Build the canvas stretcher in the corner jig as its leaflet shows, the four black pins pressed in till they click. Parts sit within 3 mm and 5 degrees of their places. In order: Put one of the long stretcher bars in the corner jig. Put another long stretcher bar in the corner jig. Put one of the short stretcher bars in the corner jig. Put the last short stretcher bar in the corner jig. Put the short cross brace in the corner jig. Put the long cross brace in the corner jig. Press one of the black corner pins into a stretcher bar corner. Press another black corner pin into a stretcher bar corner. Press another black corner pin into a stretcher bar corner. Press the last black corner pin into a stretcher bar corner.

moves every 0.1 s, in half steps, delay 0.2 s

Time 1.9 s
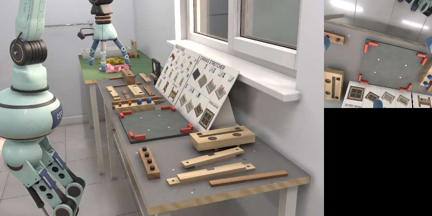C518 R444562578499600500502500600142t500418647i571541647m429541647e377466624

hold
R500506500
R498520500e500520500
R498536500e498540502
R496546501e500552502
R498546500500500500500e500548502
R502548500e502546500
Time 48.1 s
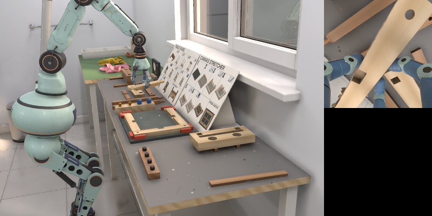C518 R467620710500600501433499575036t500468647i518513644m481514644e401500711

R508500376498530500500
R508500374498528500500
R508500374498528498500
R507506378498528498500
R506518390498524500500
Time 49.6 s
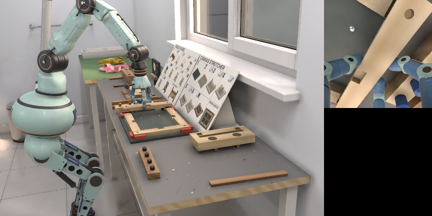C518 R469631654501600499475501597036t500467647i518513644m481513644e412509687

R498514500
R498514502
R502510502
R504506501
R500504500
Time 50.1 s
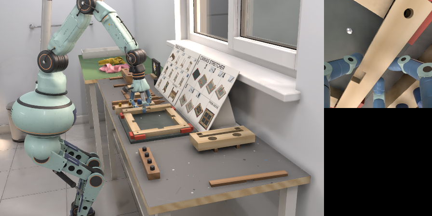C518 R469635654505600496475505597036t500467647i518512644m481513644e412509687

R498504498
R498506498
R500508500
R502510500
R502508500
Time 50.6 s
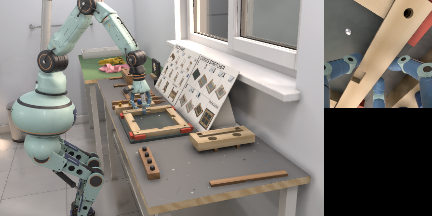C518 R469636654505600496475505597036t500467647i518512644m481513644e413510687

R500504500
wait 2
Rt500507498i500496500m500496500
R500500500t500499500i500500501m500500501
Rt500498500i502501500m498501500
Rt500496500i504502500m496502500
Rt500495500i510504501m490504501
Ri512505502m489504502
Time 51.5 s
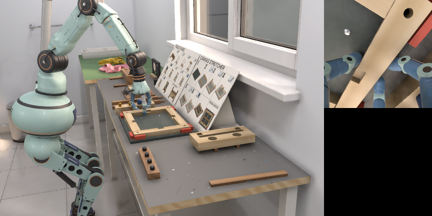C518 R469637654505600496475505597039t500465647i519513644m481514645e414511687

Rt500501500
R500494500i507503502
R498470500i506502502
R497444507500502500500i503501501m499501500
R489430536500514500500i501500500
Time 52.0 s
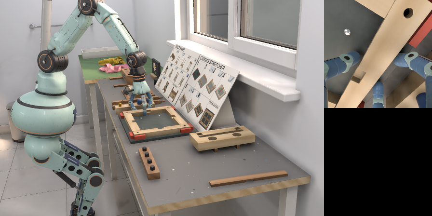C518 R469637654505600496475505597056t500462647i530518646m470518646e413511687

R478432570500528502500i499500499m499500500
R468458598502538502500
R464486614502546502500
R463498623503552504500
R461500623505554503500
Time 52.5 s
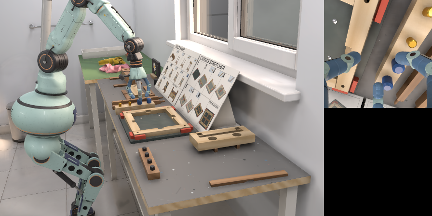C518 R465622667505600496493505600058t500463647i532519646m468518646e402500696

R459502623504556501500
R461502623504556501500
R463502625504558501500
R462502625506558501500
R460502625506558501500
